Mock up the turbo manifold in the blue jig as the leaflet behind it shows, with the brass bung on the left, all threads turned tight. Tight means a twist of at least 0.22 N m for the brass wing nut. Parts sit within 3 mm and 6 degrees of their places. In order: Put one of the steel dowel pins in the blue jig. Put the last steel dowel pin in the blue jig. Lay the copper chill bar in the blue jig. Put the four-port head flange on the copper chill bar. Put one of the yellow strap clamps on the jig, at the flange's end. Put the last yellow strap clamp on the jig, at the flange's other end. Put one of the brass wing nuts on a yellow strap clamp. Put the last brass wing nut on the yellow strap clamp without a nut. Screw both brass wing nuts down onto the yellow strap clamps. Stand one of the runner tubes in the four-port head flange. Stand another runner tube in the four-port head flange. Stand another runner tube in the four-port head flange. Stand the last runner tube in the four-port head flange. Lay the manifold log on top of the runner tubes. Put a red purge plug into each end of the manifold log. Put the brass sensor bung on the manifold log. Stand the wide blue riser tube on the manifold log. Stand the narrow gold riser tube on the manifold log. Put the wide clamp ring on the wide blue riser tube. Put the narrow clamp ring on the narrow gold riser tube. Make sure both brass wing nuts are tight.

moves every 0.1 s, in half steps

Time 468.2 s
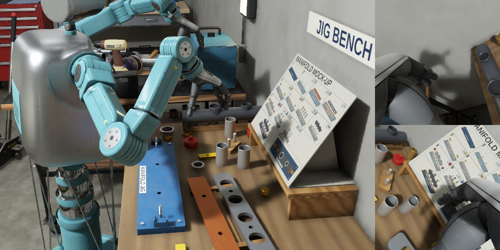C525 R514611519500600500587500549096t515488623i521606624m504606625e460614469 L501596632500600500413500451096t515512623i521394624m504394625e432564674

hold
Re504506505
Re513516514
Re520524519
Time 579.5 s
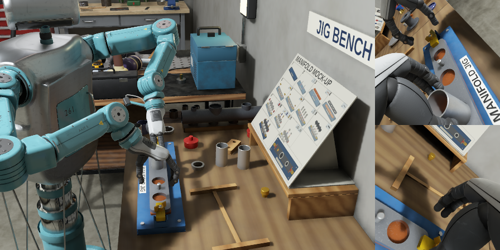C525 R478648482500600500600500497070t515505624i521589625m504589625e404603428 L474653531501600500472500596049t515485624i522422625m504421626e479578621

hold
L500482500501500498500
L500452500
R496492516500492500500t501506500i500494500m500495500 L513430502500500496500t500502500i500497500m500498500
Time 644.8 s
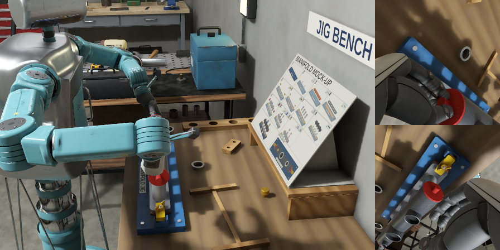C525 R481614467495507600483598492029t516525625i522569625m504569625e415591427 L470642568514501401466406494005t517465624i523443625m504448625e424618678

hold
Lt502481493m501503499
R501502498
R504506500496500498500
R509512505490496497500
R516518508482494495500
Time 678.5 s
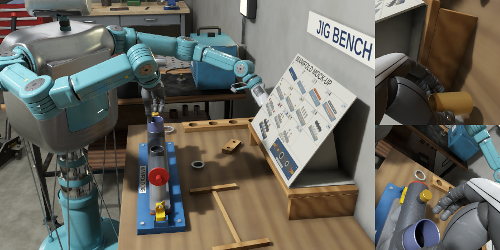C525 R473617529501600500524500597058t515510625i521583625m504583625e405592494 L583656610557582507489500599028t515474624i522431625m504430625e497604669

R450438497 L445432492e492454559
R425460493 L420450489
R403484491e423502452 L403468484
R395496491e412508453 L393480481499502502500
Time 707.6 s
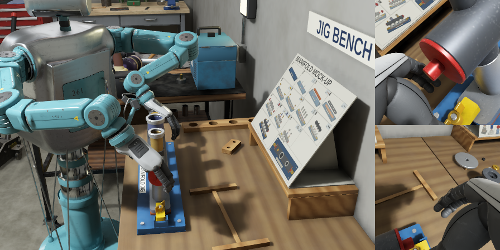C525 R481637464519590540570517430070t515504624i521589626m504589625e386597483 L476660571502598479403507523070t515495625i521411625m504411625e498594638

R511606488513514497500
R513604493513514497500e512542515
R514598503511514496500
R512578511508510497500
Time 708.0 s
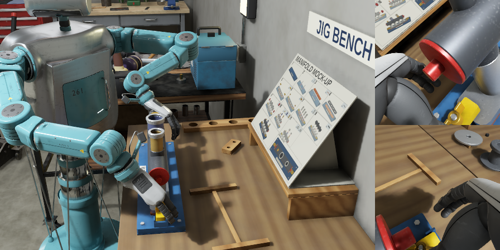C525 R484658463524585546563522425070t515504624i521589626m504589625e389607486 L476660571502598480403507523070t515495625i521411625m504411625e498594638

R512556517
R507528513
R504510506
R500500500500502500500
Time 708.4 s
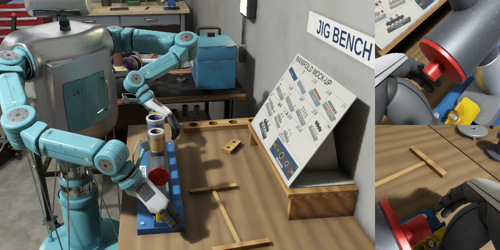C525 R486664466525585547562523425070t515504624i521589626m504589625e390611488 L476660571502598480403507523070t515495625i521411625m504411625e498594638

hold
hold
hold
R520498492 L516500508
R539498486 L529500515
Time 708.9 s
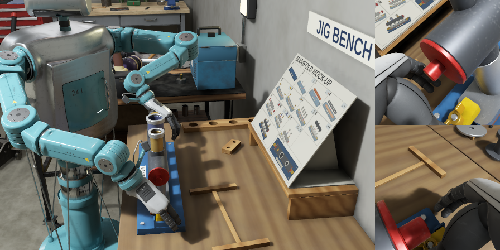C525 R487664464526585547562523425070t515504624i521589626m504589625e392610489 L477660572502598480403507523070t515495625i521411625m504411625e499594639

R538498488 L531500514
R524498488t502504500 L526500506
R519498485t505509501 L524500501t495494500
R519498480t506513501 L525500499t493491500
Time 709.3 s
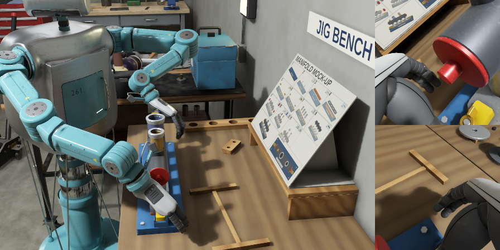C525 R491664463525585547562523425081t511493623i521589626m504589625e402609495 L481660573502598479403507523078t521504624i521411625m504411625e499593644

R519498480t507516501 L525500499t492488500
R515498483t507521502e556472544 L526500497t490485500
Rt507526501e538478531 L527500496t489484500
Rt507530501 Lt488482500
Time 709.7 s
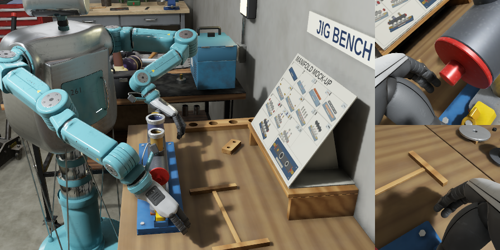C525 R492664462525585547563523426086t513488622i521589626m504589625e412605503 L481660573502598479403507524079t521505624i521411625m504411625e499593644

Rt507533500 Lt487480500
Rt507535500 L526500497t486478499
Rt507536499 Lt486476499
Rt507536499 Lt486475498
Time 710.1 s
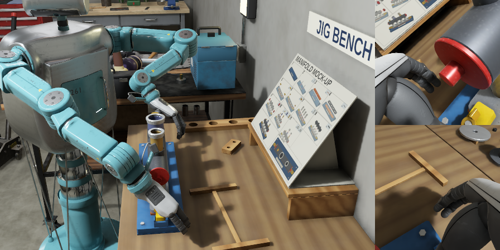C525 R492664462525585547563523426084t514490623i521589626m504589625e412605503 L481660573502598479403507523078t519504624i521411625m504411625e499593644

Rt506536498 Lt486474498
Rt506537498 Lt486473497
Rt506538498 Lt486472497
Rt506538497 Lt485471497
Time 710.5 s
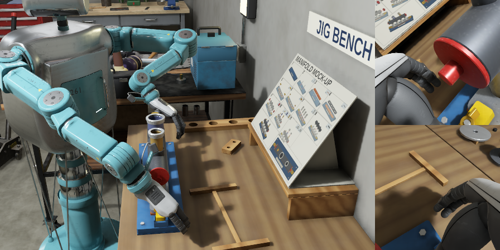C525 R491664462525585547563523426083t514492623i521589626m504589625e412605503 L481660573501598479403506523076t518501624i521411625m504411625e499593644

Rt506539497 Lt485471496
Rt506540497 Lt485470496
R512510495501500503500t506536499i500505500m500504500 L512506495501500503500t485469496
Rt506537499 Lt485469495
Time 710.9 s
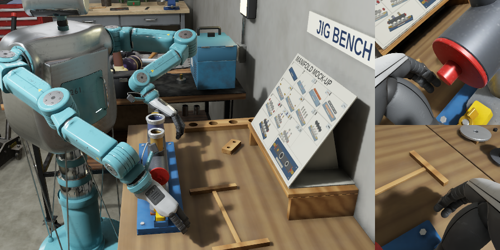C525 R491664463524585547564523426083t515493623i521590626m504590625e412605503 L479660573500598479403506523072t515498624i521411625m504411625e499594643

Rt506537498 Lt488471495
Rt505537498
Rt505537498
Rt505537498 L527504500502500496500t491475496
Rt505538498
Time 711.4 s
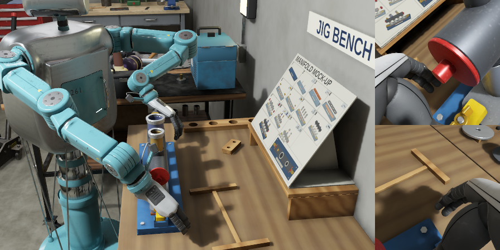C525 R491664463523584548564524427084t515495624i521594626m504593625e412605503 L479660573500598479403505523068t513494624i521411625m504411625e499594643

R514508489498504499500 Lt491475497
Rt505539498 Lt491476497
hold
Rt504540497 L528504498t492476498
Rt504541497 L530504498
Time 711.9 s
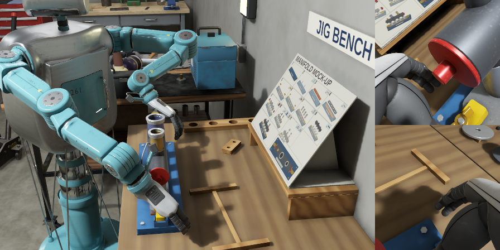C525 R491664463523584548564524427084t515495624i521594626m504593625e412605503 L479660572500598479403505523070t513496624i521411625m504411625e499594643

L530504498
L531506496t493475498
L530506498
Lt494473498
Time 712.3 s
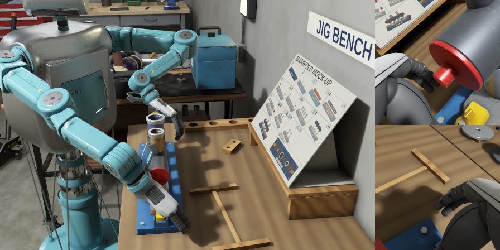C525 R491664463523584548564524427083t515496624i521594626m504593625e412605503 L480660572500598479403505523073t513499624i521411625m504411625e499594643

Lt494472498
Lt494471498
Lt495471498
R515506488t501514502i500497500m500496500e486506488 L523504498
R509504491t501506501e449520459 L513504500t495470498
R498508504t501504501e426526442 L504504500
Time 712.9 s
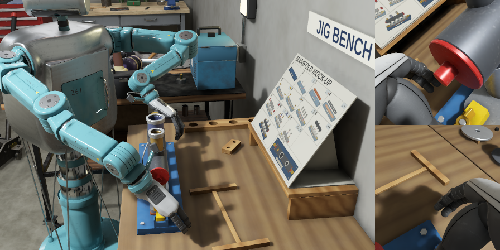C525 R492664462524585548564524427085t513491623i521592626m504590625e407607499 L479660572500598479403505523071t514497624i521411625m504411625e499594643

R489508512t502506502i500502500m501500500 L497504501
R486506518t501517503i500495500m500497500 L491502504t496473498
R487500516t501534501i499482500m500490499 L488502505t498477498
R485484503t503551493i499469497m500483498 L492484507t498482498e500488496
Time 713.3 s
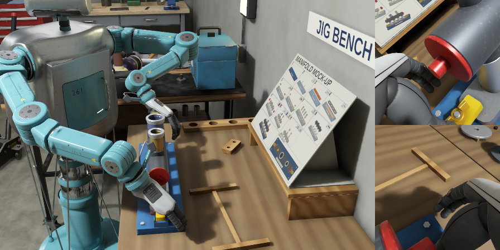C525 R489664465524585547563523426065t516505626i521585626m504586625e396610491 L476660573500598479403505523059t512484625i521411625m504411625e499595640

R482464482t503552486i499469493m500484497 L502454510t498488498e504466511
R470446458t498488498i501516500m500509501 L524438514t499493498e508454538
R449432436t497481497 L549442518t500500499e507454562
R427442432t497479497i501525502 L571462518t503517501
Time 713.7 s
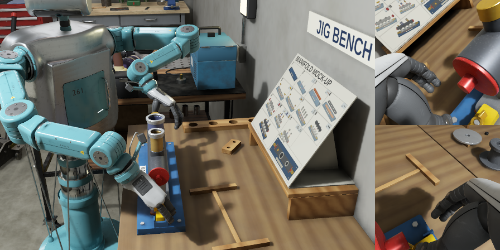C525 R482655459524585547563523426057t516511625i521582626m504584625e389606486 L480650576501598479403506523049t511475623i521411625m504411625e500587647

R420460450t499491499m500505500 L588484522t504519501
R423466457t500500501 L596498527t503515501
R432474461 L599504526t502508500
R454484472 L593510520e492502556
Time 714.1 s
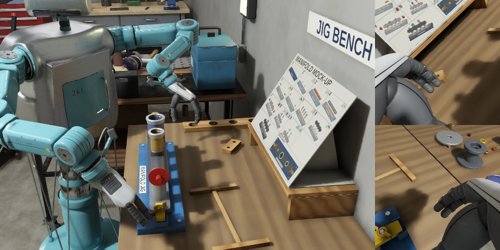C525 R466647450524585547563523426071t515503624i521589625m504589625e376603481 L500648581500598479403505523068t515494625i521411625m504411625e499586664

R480494487 L580520518e493502544
L555518515
L526510506
L504502500
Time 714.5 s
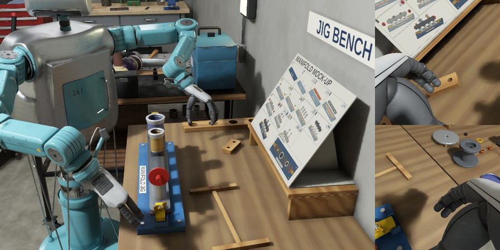C525 R464646448524585547563524426071t515504625i521589625m504589625e374603480 L512651584500598479403505523070t515495624i521411625m504411625e498586670

hold
hold
hold
hold
hold
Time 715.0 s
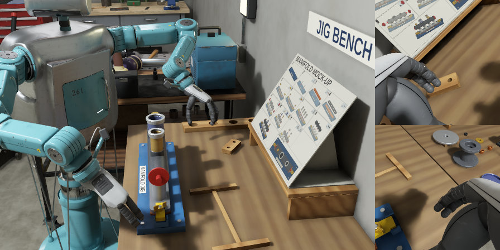C525 R464646448524585547563524426071t515504625i521589625m504589625e374603480 L512651584501598479403506523070t515495624i521411625m504411625e498587670

L499500497
hold
hold
hold
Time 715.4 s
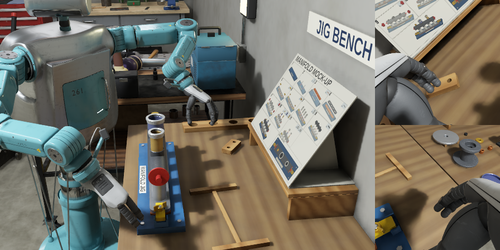C525 R464646448524585547563524426071t515504625i521589625m504589625e374603480 L512651583501598479403506523070t515495624i521411625m504411625e498587670

hold
hold
hold
hold
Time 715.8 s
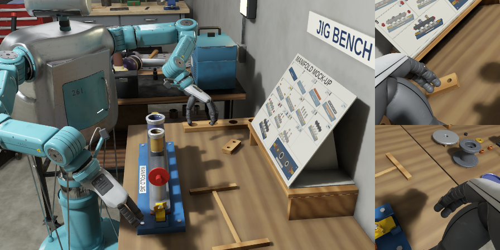C525 R464646448524585547563524426071t515504625i521589625m504589625e374603480 L512651583501598479403506523070t515495624i521411625m504411625e498587670

hold
hold
hold
hold
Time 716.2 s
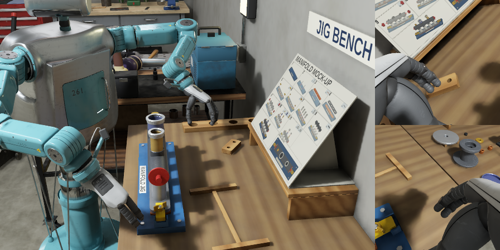C525 R464646448524585547563524426071t515504625i521589625m504589625e374603480 L512651583501598479403506523070t515495624i521411625m504411625e498587670

done
